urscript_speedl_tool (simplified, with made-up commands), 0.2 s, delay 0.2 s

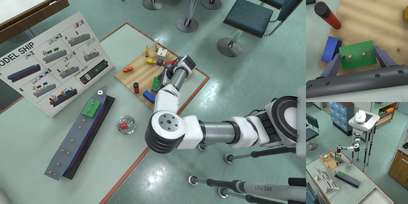R 50 714 438, -49 87 10, 21 0 98, 84. Base. Camera 1625, 3 91 42, 100 -3 0

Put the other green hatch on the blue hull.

speedl(in_tool([0.175, -0.144, -0.055, -0.03, 0.00, 0.06]), a=5)
rq_move(85)
set_base([0.000, 0.000, 0.00])
